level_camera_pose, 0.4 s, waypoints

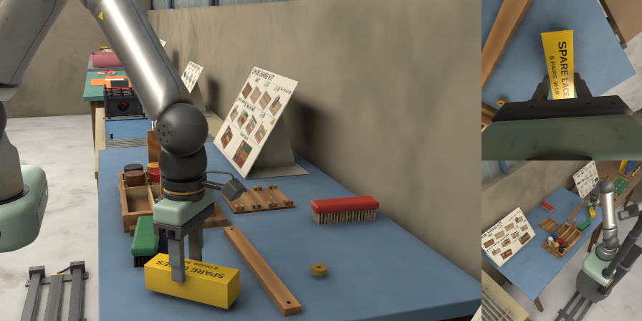R -86 387 719, 0 100 0, -39 0 -92, 46. Base. Camera 441, 0 28 96, 100 0 0
R479597430500600500461500408046 B500500500

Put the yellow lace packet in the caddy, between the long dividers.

R479575430500600500461500408042
